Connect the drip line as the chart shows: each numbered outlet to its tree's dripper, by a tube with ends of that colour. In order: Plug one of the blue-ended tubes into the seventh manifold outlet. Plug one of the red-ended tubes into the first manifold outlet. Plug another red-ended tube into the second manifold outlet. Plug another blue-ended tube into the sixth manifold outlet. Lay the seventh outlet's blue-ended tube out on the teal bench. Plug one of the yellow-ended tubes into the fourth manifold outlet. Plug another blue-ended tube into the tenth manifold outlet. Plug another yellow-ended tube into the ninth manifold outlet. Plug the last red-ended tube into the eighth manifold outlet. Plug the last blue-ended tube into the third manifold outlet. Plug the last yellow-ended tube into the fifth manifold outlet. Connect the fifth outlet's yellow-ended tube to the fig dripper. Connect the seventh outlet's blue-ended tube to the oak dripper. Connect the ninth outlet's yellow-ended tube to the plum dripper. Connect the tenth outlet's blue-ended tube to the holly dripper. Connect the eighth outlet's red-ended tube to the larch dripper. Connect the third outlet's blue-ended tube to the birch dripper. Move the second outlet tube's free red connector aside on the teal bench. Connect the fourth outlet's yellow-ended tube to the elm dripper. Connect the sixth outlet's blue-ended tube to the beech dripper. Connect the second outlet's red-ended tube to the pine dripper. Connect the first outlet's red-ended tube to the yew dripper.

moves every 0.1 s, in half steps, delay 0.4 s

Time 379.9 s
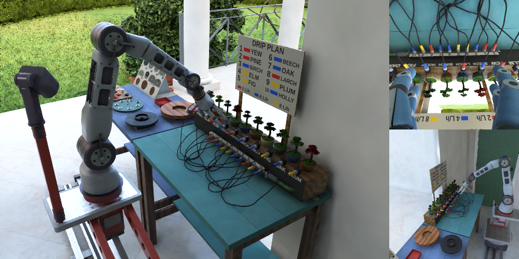C527 R522660596546584528448500586126t518426647i518574647m482574647r482426647e425558537

done
